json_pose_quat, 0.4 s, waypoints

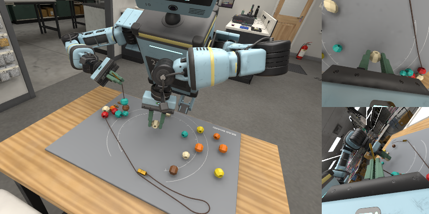R 449 -67 160, 28 96 1, 74 -21 -64, 4. L 491 121 54, 3 -3 -100, 30 -95 3, 29. Base. Camera 961 307 475, -78 -29 -56, -42 90 11
{"right": {"position": [0.449, -0.067, 0.160], "rotation": [0.594, -0.674, -0.204, -0.390], "gripper": 0.004}, "left": {"position": [0.491, 0.121, 0.054], "rotation": [0.015, 0.988, 0.152, 0.013], "gripper": 0.029}, "base": [0.000, 0.000, 0.000]}

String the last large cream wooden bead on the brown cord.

{"right": {"position": [0.448, -0.063, 0.160], "rotation": [0.593, -0.674, -0.204, -0.390], "gripper": 0.000}, "left": {"position": [0.488, 0.067, 0.140], "rotation": [0.141, 0.979, -0.012, 0.146], "gripper": 0.000}}
